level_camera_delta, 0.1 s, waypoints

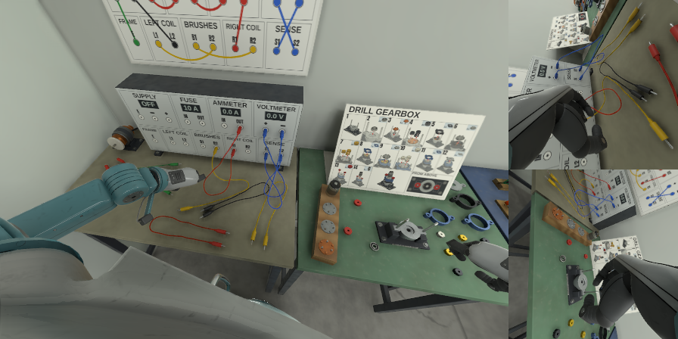R 468 456 105, 35 92 19, -47 0 88, 11, tips 18 28 106, 17 66 108, 6 43 74. L -212 505 362, -21 84 49, -91 1 -41, 11, tips 18 -29 106, 18 -65 108, 6 -44 74. Base. Head 21 51. Camera 619, 0 77 64, 100 0 0

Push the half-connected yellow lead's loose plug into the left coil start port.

R500500500500498500499t500500500i500500499m500500500 L496507497500479500499t500500500i500500500m500500500 B500500500
